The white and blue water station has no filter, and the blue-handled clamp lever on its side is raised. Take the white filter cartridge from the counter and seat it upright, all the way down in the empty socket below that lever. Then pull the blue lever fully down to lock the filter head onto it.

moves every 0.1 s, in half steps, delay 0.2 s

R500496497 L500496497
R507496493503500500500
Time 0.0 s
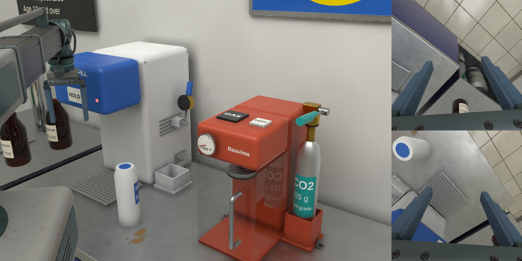C522 R410602524500600500400500490080e411538498 L324602514500600500401500489080e327538489

R517496486507502502500
R533494477513506502500
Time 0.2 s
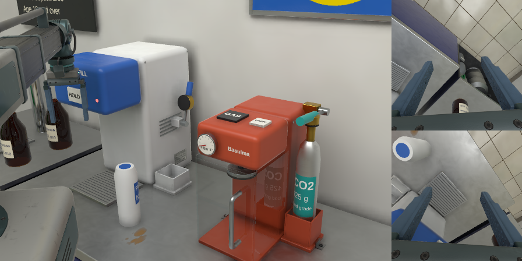C522 R410602524500600501400500490080e412538498 L324602514500600500401500489080e326538489

R546494467517508500500
R557492459520508500500
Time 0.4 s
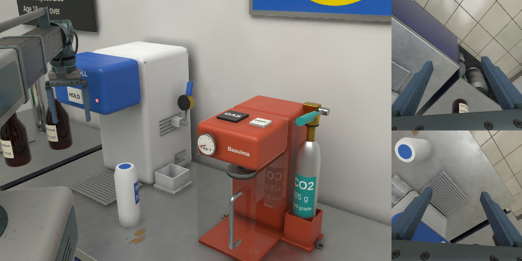C522 R412601522499600503400500491080e413538496 L324602514500600500401500489080e326538489

R562488455524508502500
R562486452525510500500
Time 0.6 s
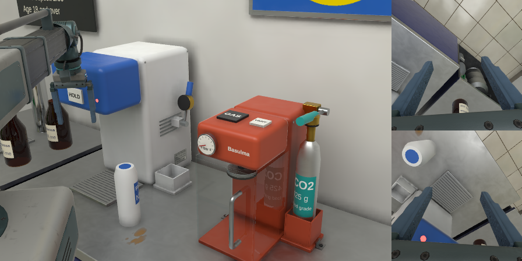C522 R419601517499599512400500495080e420538484 L324602514500600500401500489080e326538489

R563484447525510501500
R563480445527510499500
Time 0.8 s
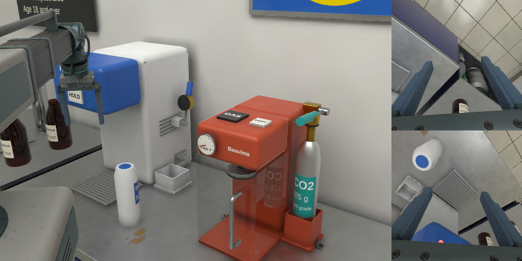C522 R424600514499598519400500498080e423538479 L324601514500600500401500489080e326538489

R559478443527510499500
R553476443524510499500
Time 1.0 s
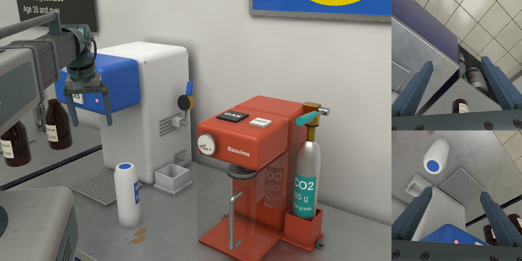C522 R433598507501595531400500502080e431538462 L324601514500600500401500489080e326538489

R548476446523510498500
R538478455520508498500
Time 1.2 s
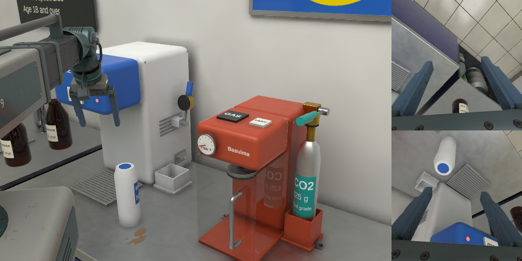C522 R439596501502592540400500506080e435538450 L324601514500600500401500489080e326538489

R528482465514506497500
R517488478507504499500
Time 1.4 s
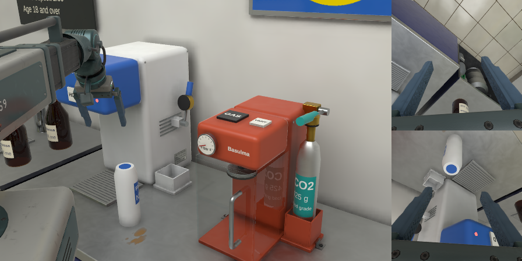C522 R442595496504589545400500509080e436538445 L324601514500600500401500489080e326538489

R507494490503502500500
hold
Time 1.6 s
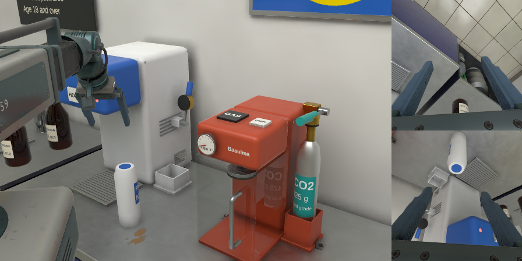C522 R445593493505587549401500511080e438538438 L324601514500600500401500489080e326538489

hold
hold
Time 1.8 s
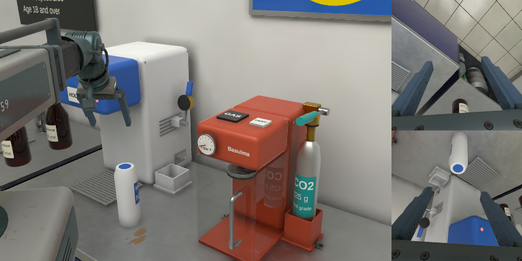C522 R445593493505587550401500511080e438538437 L324601514500600500401500489080e326538489

hold
hold
R499496496
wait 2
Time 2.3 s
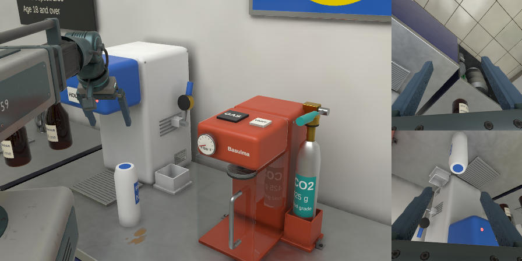C522 R445593493505587550401500511080e438538437 L324601514500600500401500489080e326538489

hold
R500500497 L500498497
R500506497e500510500 L500506497e500510500
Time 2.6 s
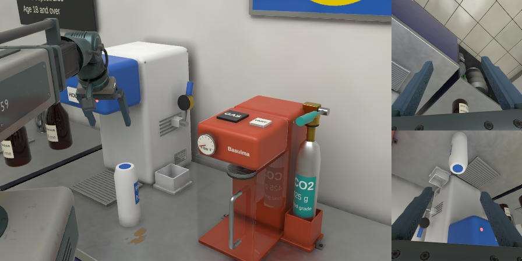C522 R445593493505587550401500511080e438538436 L324601514500600500401500489080e326538489

R500516497e500520500 L500516497e501520501
R500528497e500532500 L500528500e500532503
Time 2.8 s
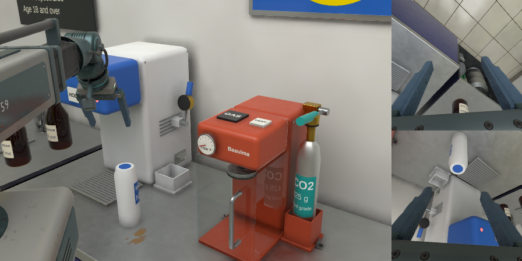C522 R445593493505587550401500511080e438539436 L324602514500600500401500489080e326539489

R500538497e500540503 L500538500e500540503
R500546497e501544504 L500546497e500544500
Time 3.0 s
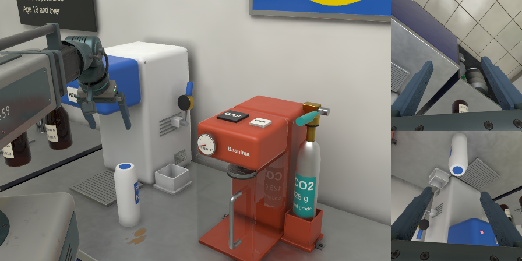C522 R445596493505587550401500511080e438541436 L324604514500600500401500489080e326541489

R500554497e501544510 L500554497e500544500
R501552499e500544508 L500552497e500544500
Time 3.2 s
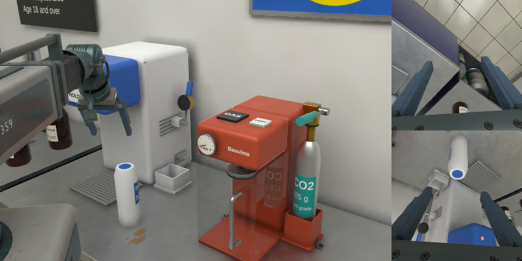C522 R445601493505587550401500511080e438545436 L324609514500600500401500489080e326545489

R501550499e500544506 L500554497e500544500
R500548497e500544503 L500552497e500544500
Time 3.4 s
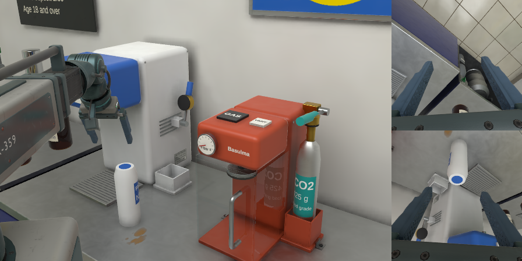C522 R445606493505587548401500511080e438550437 L324614514500600500401500489080e326550489

R500550497e500544503 L500554497e500544500
R500550497e500544503 L499554499e500544500
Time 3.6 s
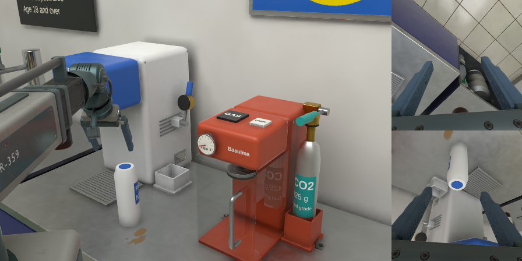C522 R445612493505587548401500511080e439557437 L324620514500600500401500489080e327557489

R499550499e500544503 L499554499e499544501
R499548499e499544501 L500552497e500544500
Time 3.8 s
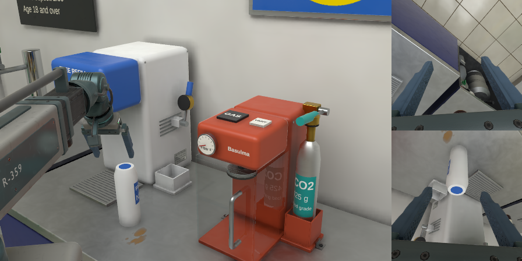C522 R445616493505588548401500511080e439560437 L324624514500600500401500489080e327560489

R500550497e500544503 L500554497e500544500
R500550497e500544503 L501554499e501544501
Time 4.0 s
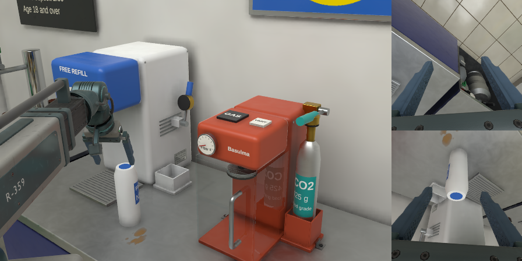C522 R445621493505588548401500511080e439565437 L324629514500600500401500489080e326565489

R500550497e500544503 L501554499e501544501
R500550497e500544503 L500554497e500544500
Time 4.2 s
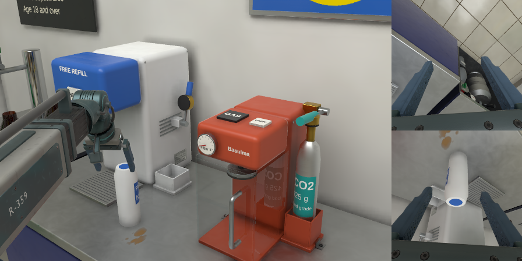C522 R445626493505588548401500511080e438570437 L324634514500600500401500489080e326570489

R500548497e499544501 L499554499e500544500
R500548497e499544501 L499552499e499544501
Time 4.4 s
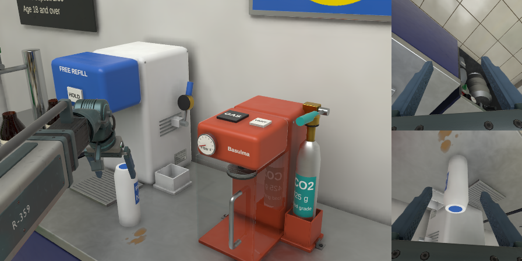C522 R445631493505588548401500511080e439575437 L324639514500600500401500489080e327575489

R499548499e500544503 L500552497e500544500
R499546499e499544501 L500550497e500544500
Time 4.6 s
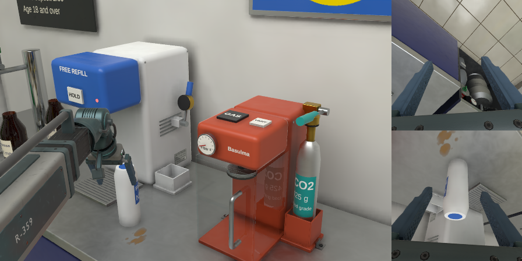C522 R445636493505587548401500511080e439580437 L324644514500600500401500489080e326580489

R501540499e500544497 L500544497e500544500
R501530499e500538494 L500534497e500538500
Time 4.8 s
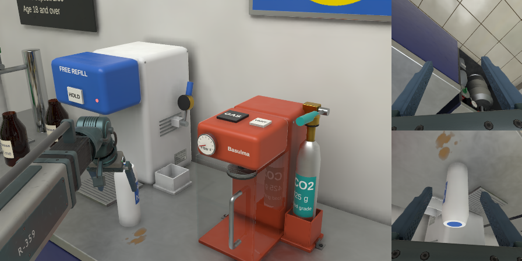C522 R445641493505587548401500511080e438585437 L324649514500600500401500489080e326585489

R500518497e499522499 L500518497e500522500
hold
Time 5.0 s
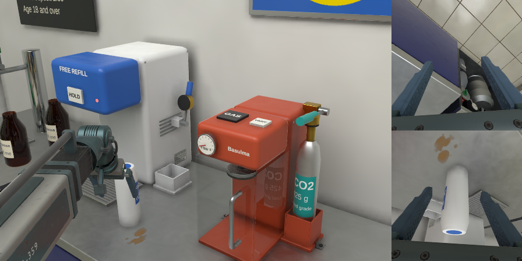C522 R445646493505587550401500511080e438590437 L324654514500600500401500489080e326590489

hold
hold
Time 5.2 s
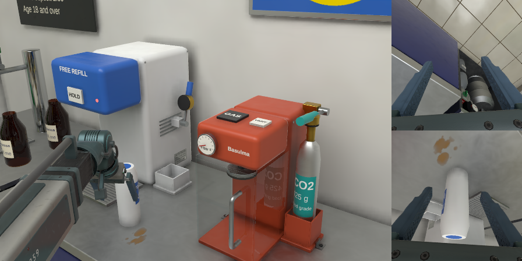C522 R445647493505587550401500511080e438593436 L324656514500600500401500489080e326593489

L500496500
hold
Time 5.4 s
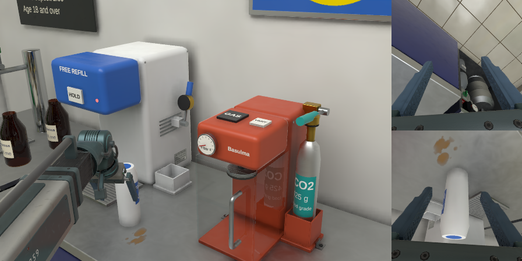C522 R445647493505587550401500511080e438593436 L324656514500600500401500489080e326593489

R500496500
R500496514
R501496533
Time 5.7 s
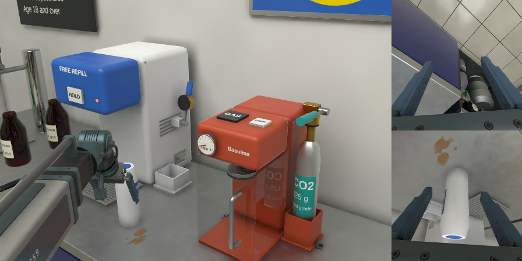C522 R445647493505587550401500511080e438593437 L324656514500600500401500489080e326593489

R503498547
R503498552
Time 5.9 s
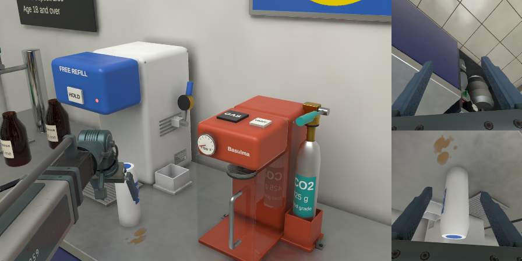C522 R445647494505587550401500511080e438593438 L324656514500600500401500489080e326593489

R502496557
R503496555
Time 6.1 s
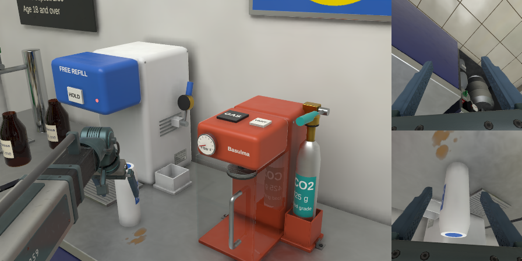C522 R446647499505587550401500511080e439593443 L324656514500600500401500489080e326593489

R505496551
R505496545
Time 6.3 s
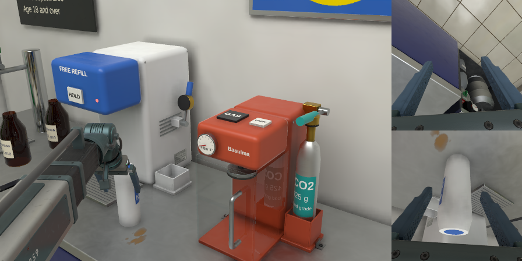C522 R446647505505587550401500511080e439593449 L324656514500600500401500489080e327593489

R504496535
R502496523
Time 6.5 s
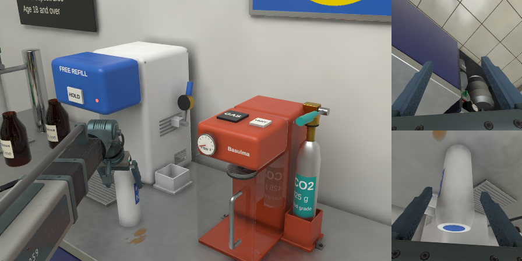C522 R446647511505587550401500511080e440593455 L324656514500600500401500489080e326593489

R501496510
R500496503
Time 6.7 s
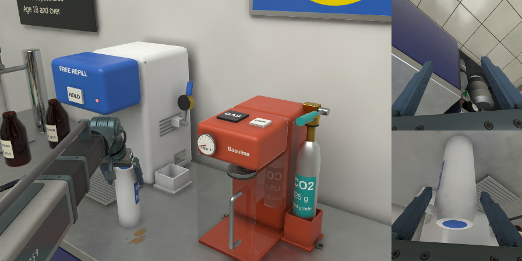C522 R447647516505587550401500511080e440593459 L324656514500600500401500489080e327593489

R499496499501500501460
R500496497501500501460
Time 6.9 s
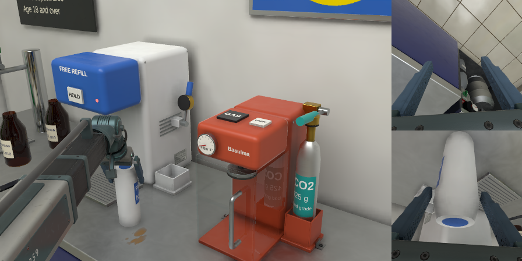C522 R447647517505587550401500511080e440593461 L324656514500600500401500489080e326593489

R500496497500500500460
hold
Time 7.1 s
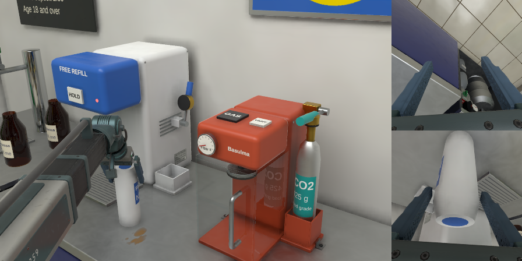C522 R447647517505587550401499511080e440593461 L324656514500600500401500489080e326593489

R499496499500500500460
R499496499500500500490
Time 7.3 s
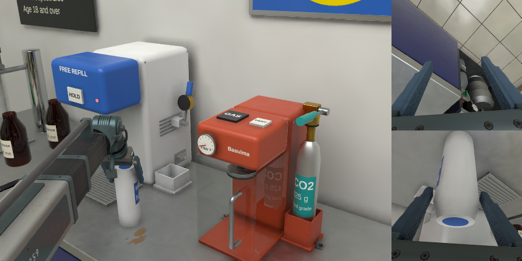C522 R447647517505587550401499511067e440593461 L324656514500600500401500489080e326593489

R499496499500500500490
R501496499500500500490
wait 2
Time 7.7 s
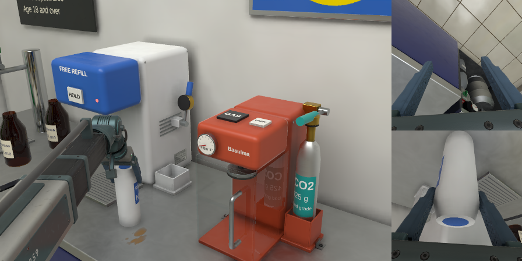C522 R447647517505587550401500511067e440593461 L324656514500600500401500489080e326593489

hold
R499496499
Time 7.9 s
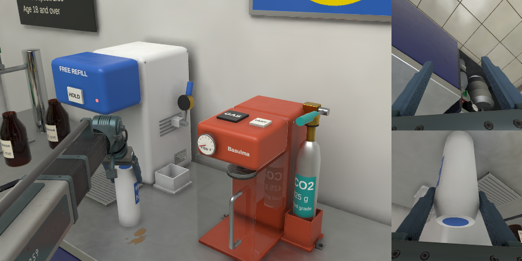C522 R447647517505587550401499511067e440593461 L324656514500600500401500489080e326593489

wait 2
R500492497 L500492497
R500480497e500484500 L500480497e500484500
R500462497e500468500 L500464497e500468500
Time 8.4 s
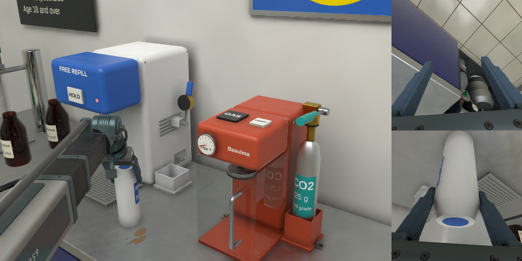C522 R447647517505587550401499511067e440593461 L324656514500600500401500489080e326593489

R500448497e499458496 L500448497e499458501
R500438497e497456491 L500440497e499456501
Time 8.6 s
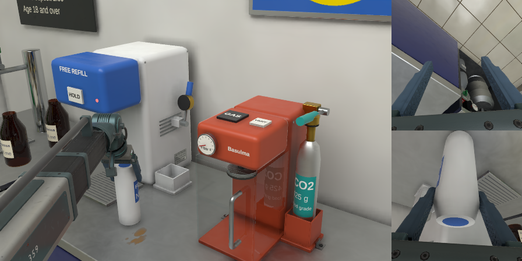C522 R447644517505587550401499511067e440589461 L324652514500600500401500489080e327589489

R500436497e497456491 L499438499e499456501
R500438497e499456496 L499438499e499456501
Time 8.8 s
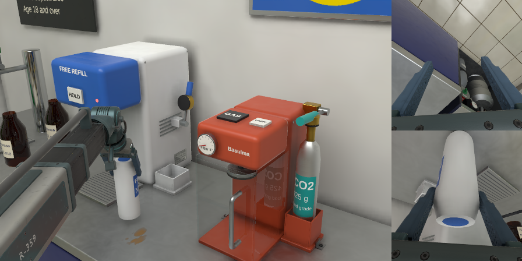C522 R447638517505586551401499511067e440584460 L324647514500600500401500489080e327584489

R500446497e500456503 L499444499e499456501
R500460497e500462508 L500458497e500462500
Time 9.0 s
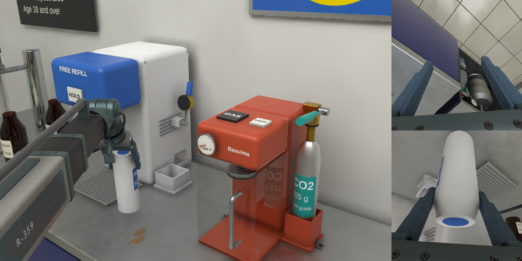C522 R447634517505586552401499511067e440582460 L324643514500600500401500489080e327582489

R499480499497500500500
L500494497
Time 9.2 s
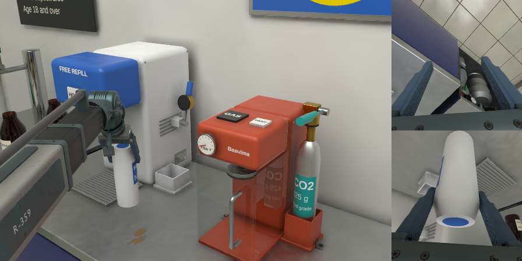C522 R447629517505586550401499511067e440575461 L324638514500600500401500489080e326575489

hold
hold
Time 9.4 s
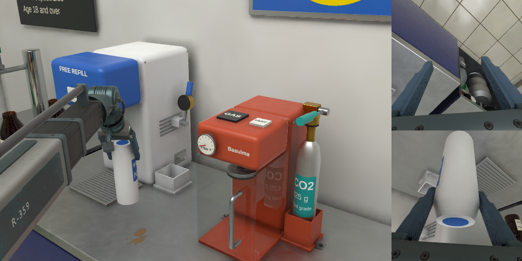C522 R447629517505586550401500511067e440574461 L324637514500600500401500489080e326574489

hold
R508494509
R516494526500502500500
